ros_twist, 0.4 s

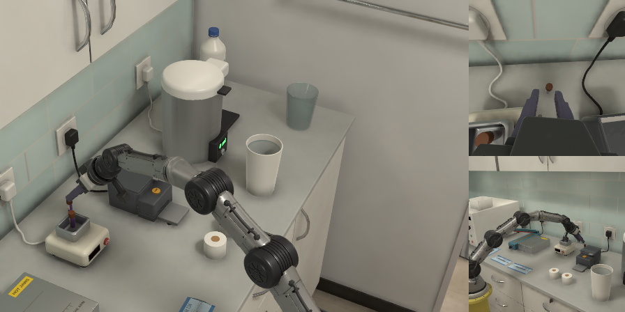R 716 -203 86, 63 -11 -77, -17 -99 0, 27. Camera -159 891 1222, 31 -75 -59, -91 -42 6

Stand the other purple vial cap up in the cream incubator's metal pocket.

twist: {linear: {x: 0.006, y: -0.010, z: -0.016}, angular: {x: 0.01, y: -0.01, z: -0.02}}
gripper: {position: 0.027}
